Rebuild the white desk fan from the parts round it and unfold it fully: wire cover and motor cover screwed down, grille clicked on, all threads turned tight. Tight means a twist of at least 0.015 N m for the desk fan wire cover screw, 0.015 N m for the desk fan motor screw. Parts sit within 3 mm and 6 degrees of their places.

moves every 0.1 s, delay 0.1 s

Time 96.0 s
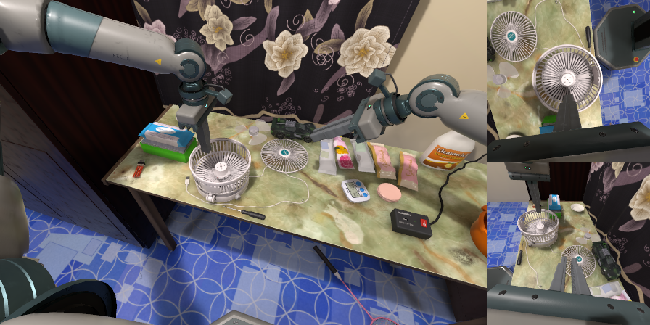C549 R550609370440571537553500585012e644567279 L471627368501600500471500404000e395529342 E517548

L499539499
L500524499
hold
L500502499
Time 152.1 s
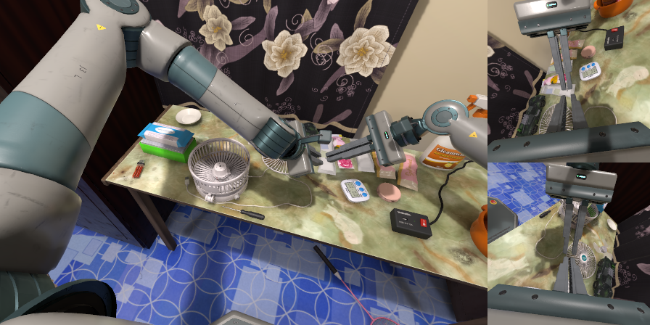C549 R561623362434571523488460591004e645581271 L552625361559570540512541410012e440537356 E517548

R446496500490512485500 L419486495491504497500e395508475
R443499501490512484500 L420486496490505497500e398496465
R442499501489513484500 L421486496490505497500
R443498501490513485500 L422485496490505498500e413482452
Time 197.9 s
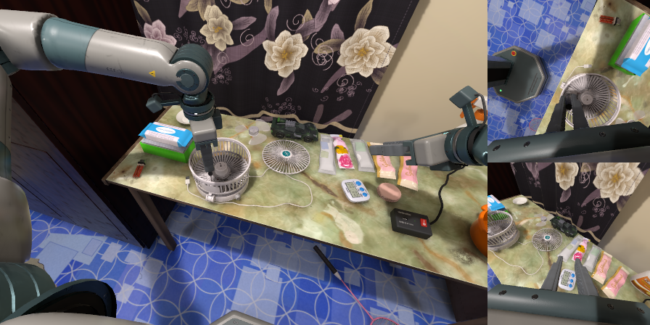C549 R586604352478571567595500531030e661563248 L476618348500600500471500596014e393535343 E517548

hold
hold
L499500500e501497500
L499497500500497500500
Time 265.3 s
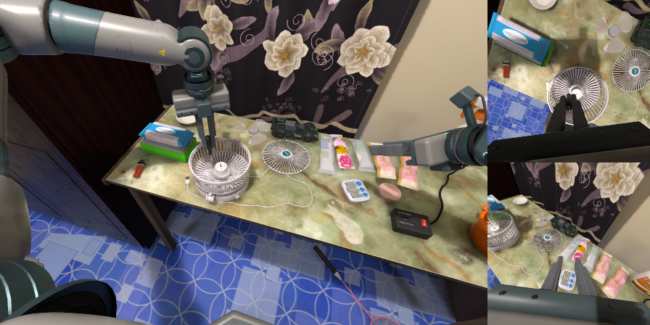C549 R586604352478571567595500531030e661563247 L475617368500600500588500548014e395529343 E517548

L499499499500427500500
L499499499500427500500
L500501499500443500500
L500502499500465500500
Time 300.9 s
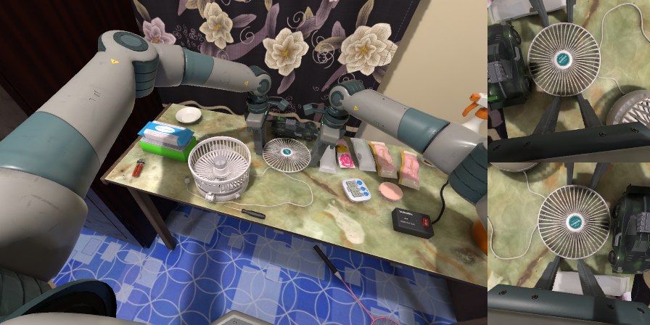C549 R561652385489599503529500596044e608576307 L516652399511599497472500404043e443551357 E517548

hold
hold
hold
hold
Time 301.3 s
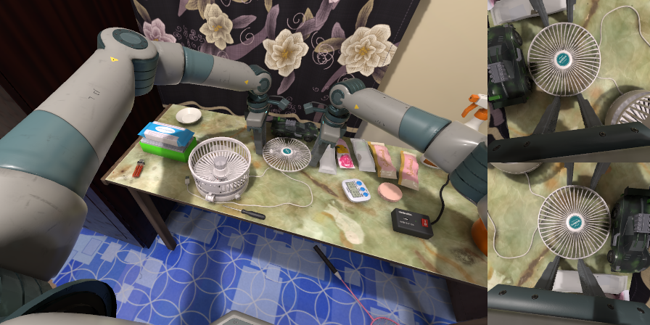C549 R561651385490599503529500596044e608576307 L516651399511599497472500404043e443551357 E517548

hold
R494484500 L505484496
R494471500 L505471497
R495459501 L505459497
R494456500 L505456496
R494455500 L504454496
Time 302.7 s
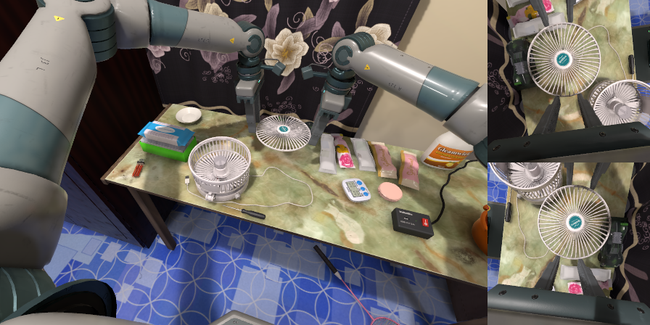C549 R551622380490599503529500596045e608561310 L506622394511599498472501404043e426532353 E517548

R455497481 L466498477
R455498481 L466498478
R456498481 L466498477
R456498481 L466498477
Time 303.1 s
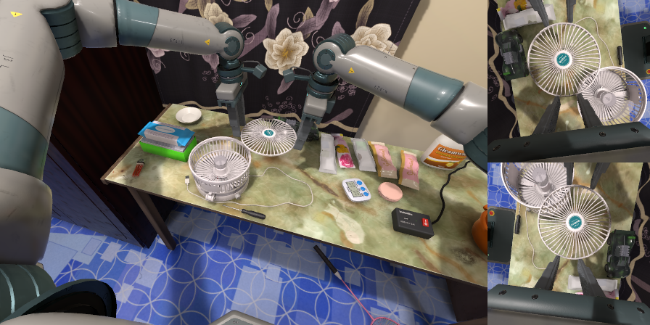C549 R539621374490599503529500596045e604561312 L493622388511599498472501404043e413530350 E517548

R456498481 L466498477
R456498481 L466498478
R456498482 L466498478e464500484
R456499482 L466498478
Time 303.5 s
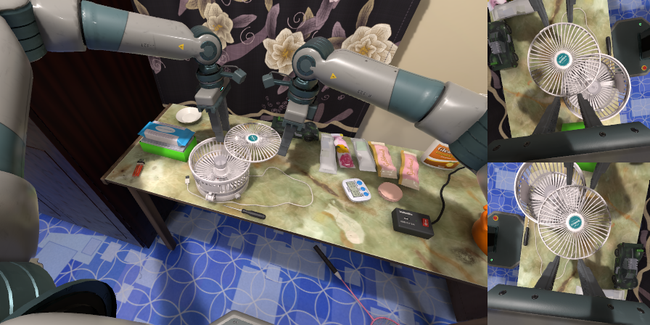C549 R528621369490599503529500596045e601562314 L483621383511599498472501404043e403530346 E517548

R456499481 L467498477
R456499481 L467498477
R457498481 L467499478
R460500483 L471500480
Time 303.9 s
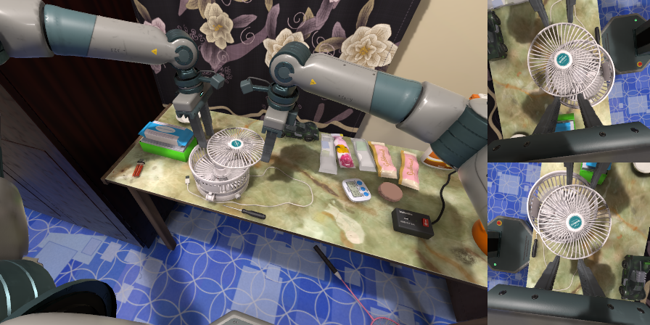C549 R514621362490600503529500596045e592562317 L469621376511599498472501404043e388531338 E517548

R466503486 L476503482
R476507491 L487507487
R485509495 L496509491
R492507498 L502508495
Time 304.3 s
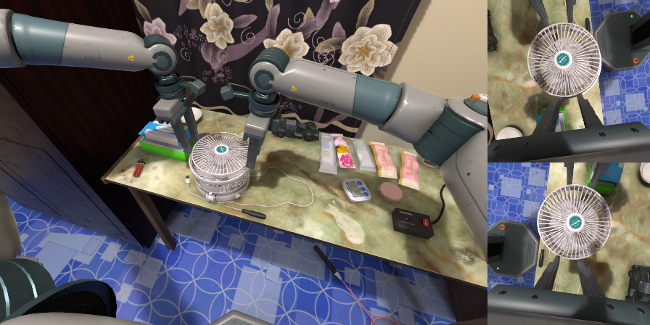C549 R506623358491600503529500596045e588564318 L460623372511599498472501404043e381533334 E517548

hold
hold
hold
L505498496
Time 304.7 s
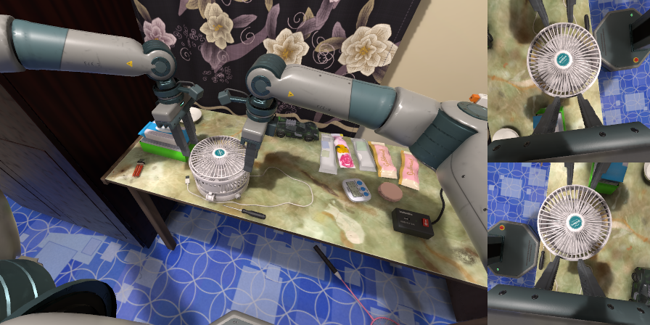C549 R505625357490599502529500596045e588564318 L459625372510599497472500404043e381534334 E517548

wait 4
R495499501 L506499497
R496500501 L506500497
R496501501 L506501497
R495502501 L506502497
R495502501 L505502497
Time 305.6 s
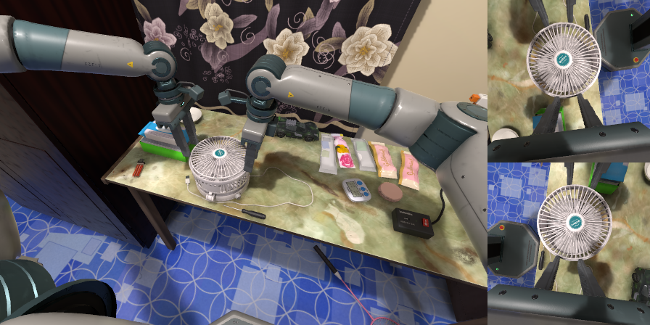C549 R505625358490599502529500596045e588565318 L460625372510599497472500404043e381534334 E517548

R495502501 L505502497
R495501500 L505501497
hold
R495500500 L506500496
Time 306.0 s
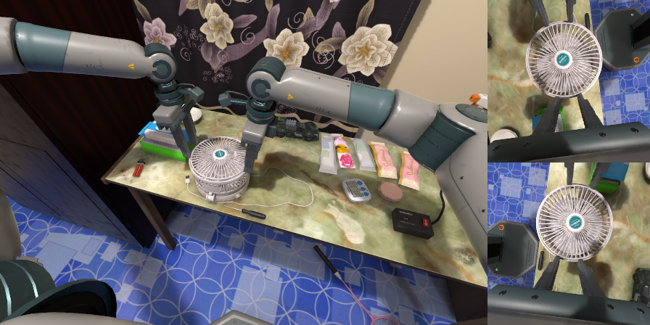C549 R505626358490599503529500596045e588565318 L460627372510599497472500404043e381535335 E517548

R496500500 L505500497e503499502
R498500499 L503500497
R501500498 L500500498
R503500498 L498500499
R505498497 L495498500
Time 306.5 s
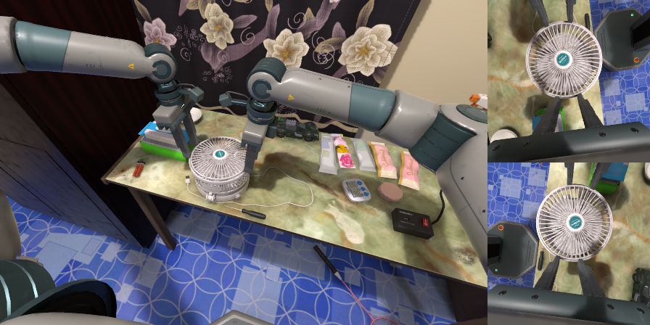C549 R505627358490599503529500596045e588566318 L460627372511599497471500404043e381534334 E517548

R507494497 L493494500
R506489497 L493489500
R505488497 L496488500
R504491498 L498491499
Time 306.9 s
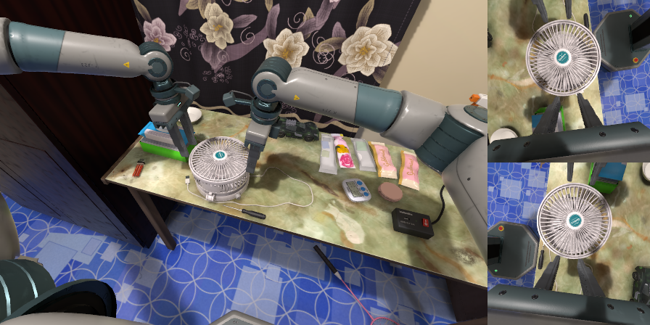C549 R507625357488599504529500596044e591565317 L458625372512599496471500404043e379534333 E517548

R503495498
L500497500
hold
hold
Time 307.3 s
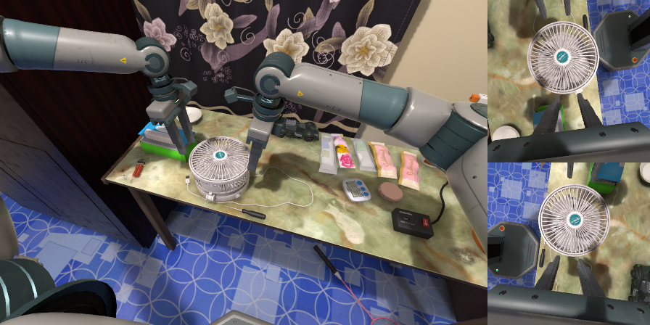C549 R508623357488599504529500596044e591564317 L457623373512599496471500404043e379534332 E517548

hold
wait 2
R492490502504509507492 L488496503500493488492
R483482506509517514500 L477495506499486475500
R470481510512523518500 L475503498499481465500
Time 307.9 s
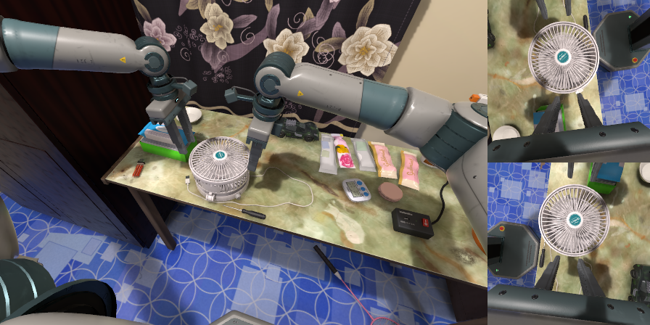C549 R507623357487599504531500595042e592564317 L457623373514599496472500404041e377534331 E517548

R458487512512523519492 L484513487499479461492
R453495515512523519500 L497524475499479461500
R453498516511522519492 L505530469499479462492
R462500513509518516500 L506528470499482467500
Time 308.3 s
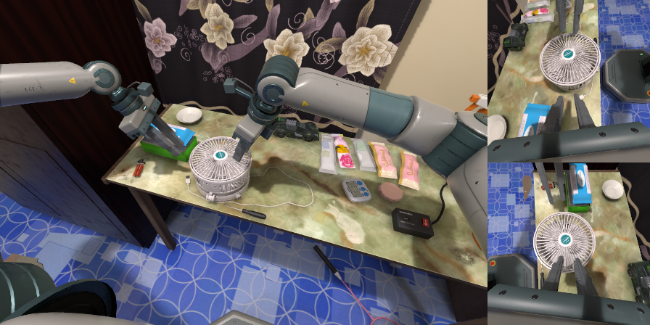C549 R496618361471593523555496584028e594569316 L451627370553585502496505400027e357549311 E517548

R471502509507513512492 L505523474499485473492
R479505506506510509500 L504518478499487478500
R483506505505508507495 L504517481500489481496
R488504504504506505500 L502512487500492487500
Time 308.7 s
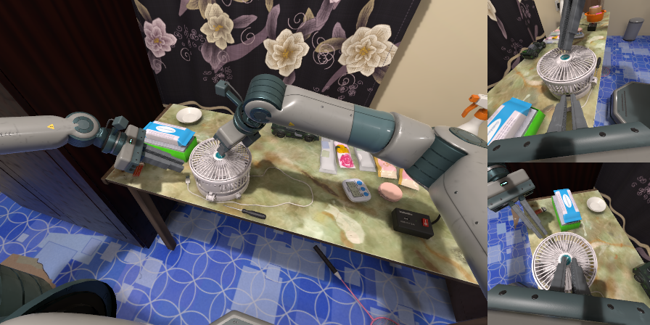C549 R484619365463585537569499572012e590576316 L453635362577562514516502401011e348557296 E517548

R493501502502503503497 L500507493500495493497
hold
hold
hold
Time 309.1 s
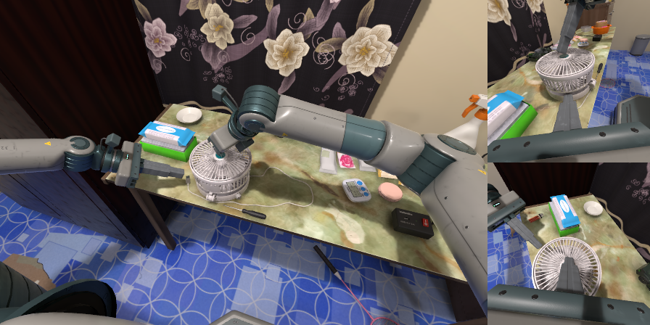C549 R481621367461582541573500569000e588580315 L453639359582553519523500403000e347559293 E517548

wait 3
L501498499
R502499499
L502498499
hold
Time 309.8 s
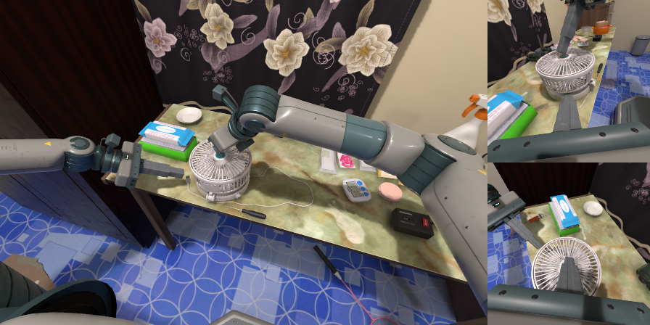C549 R481621367461582541573500569000e588580315 L453639359582553519523500403000e347559293 E517548

hold
hold
R499501499501501500500
R498503499
R498504499
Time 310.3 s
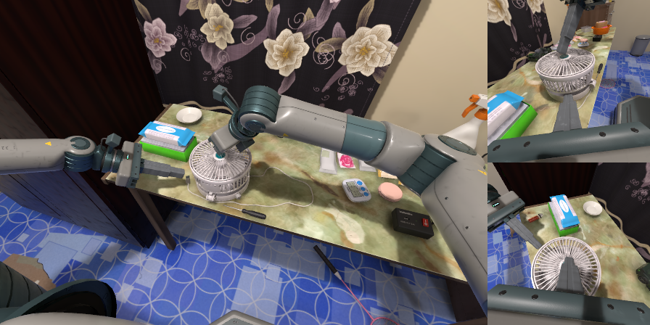C549 R481621367461582542573500568000e588580315 L453639359582553519523500403000e347559293 E517548

R499505499
R500504499
R501503499
hold
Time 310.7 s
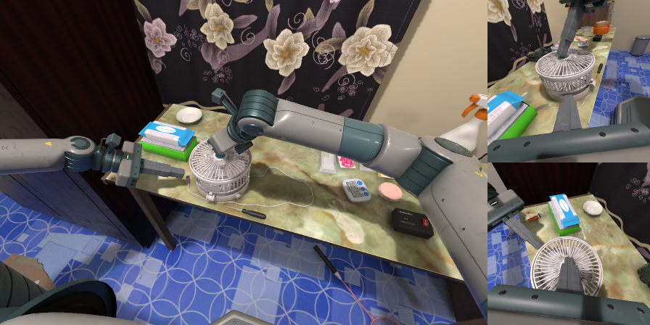C549 R481622367461582542573500568000e588581315 L453639359582553519523500403000e347559293 E517548

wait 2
R501506499
R501509499
R501512499
R501515499
R501518499
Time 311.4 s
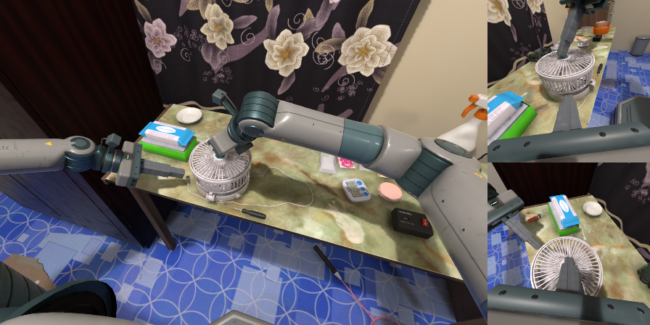C549 R481623368460581543573499568000e588582315 L453639359582553520523500403000e347559294 E517548

R501521499
hold
hold
R501515499
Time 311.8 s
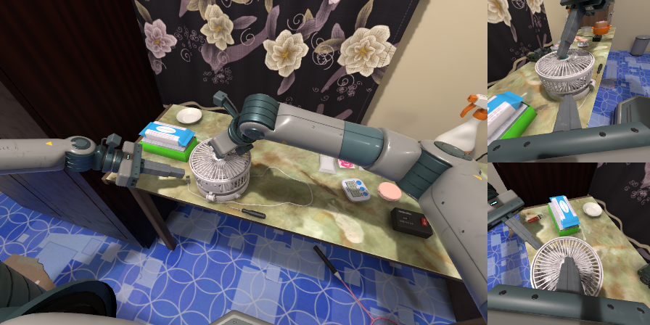C549 R480623368460580544573499568000e588583316 L453639359582553520523500403000e347559295 E517548

R501510499
R501506499
R501503499
R501502499
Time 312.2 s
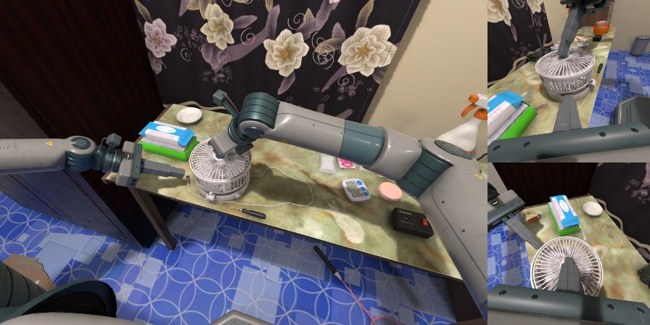C549 R481623367460581543573500568000e588582315 L453639359582553519523500403000e347559294 E517548

hold
hold
R501499499
R501497500
R502494504
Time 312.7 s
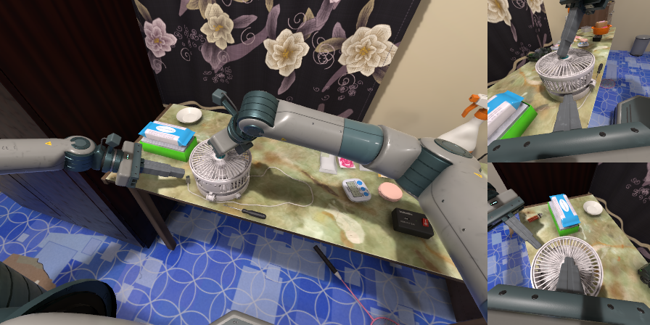C549 R481623367461582542573500568000e588581315 L453639359582553519523500403000e347559293 E517548

R504491510
R508493523
R512497535
R515502545
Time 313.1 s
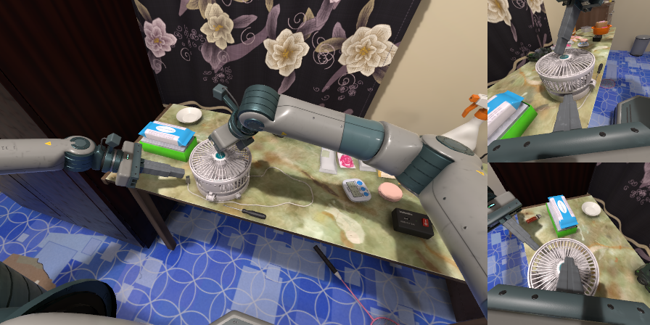C549 R482621372461582542573500568000e587579316 L453639359582553519523500403000e347559293 E517548

R516506546
R512507535
R507508521
R503507509
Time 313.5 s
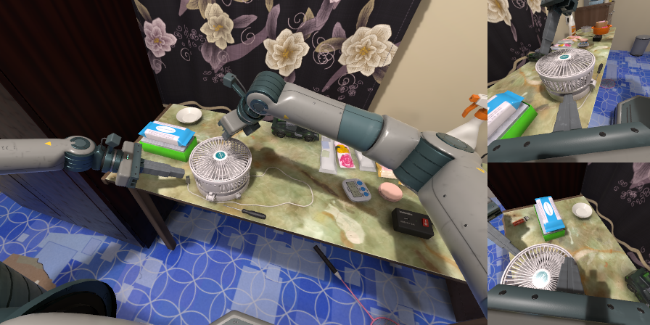C549 R486623385461582542573500568000e586579316 L453639359582553519523500403000e347559293 E517548

R502507504499500501500
R503506505497500501500
R503505507495500502500
R504507510493500502500
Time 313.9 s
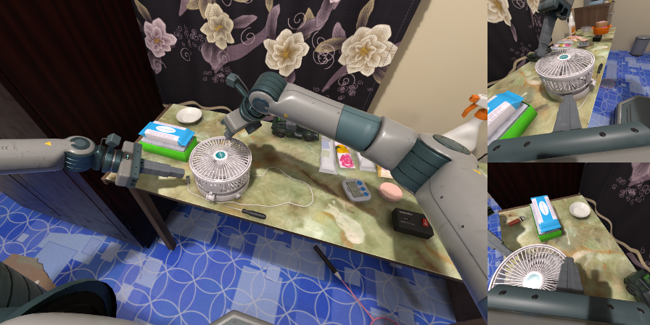C549 R487625388460582541573501568000e586580316 L453639359582553519523500403000e347559293 E517548

R504508511492500502500
R506510512491501502500
R506512512491501502500
R506514512491501502500
